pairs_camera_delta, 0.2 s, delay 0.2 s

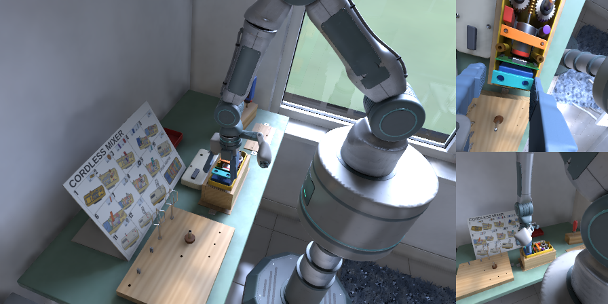R 12 76 1053, 3 78 63, 94 18 -27, 77. Base. Camera 1661, 10 -75 -66

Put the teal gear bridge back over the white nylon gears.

position x=+0 y=+0 z=+0 rotation rx=+0.0 ry=-0.3 rz=+0.4 grip=-13 | base forward=+0 left=+0 turn_left=+0.0
